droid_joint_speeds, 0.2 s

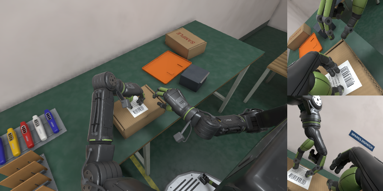R joints 18 16 -62 126 -51 -75 64, 447 -12 902, 76 7 -64, 65 -4 76, 20, tips 15 29 125, 23 64 125, 6 64 125, -9 40 66, -22 39 59. L joints 56 20 -44 78 78 -87 -50, 520 58 852, 3 2 -100, 2 100 2, 28, tips 15 -25 125, 24 -68 125, 6 -68 126, -10 -40 66, -21 -39 60. Torso joints 359. Base. Camera 135 282 1445, 52 -37 -77, -61 -79 -3

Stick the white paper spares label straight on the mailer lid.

[0.00, 0.00, 0.00, 0.00, 0.00, 0.00, 0.00, 0.79, 0.000, 0.000, 0.000, 0.000, 0.000, 0.000, 0.000, 0.000, 0.000, 0.000, 0.000, 0.000, 0.000, 0.000, 0.000, -0.20, 0.15, 0.01, 0.44, -0.03, 0.02, 0.21, 0.71, 0.000, 0.000, 0.000, 0.000, 0.000, 0.000, 0.000, 0.000, 0.000, 0.000, 0.000, 0.000, 0.000, 0.000, 0.000, 0.000, 0.000, 0.000, 0.00]
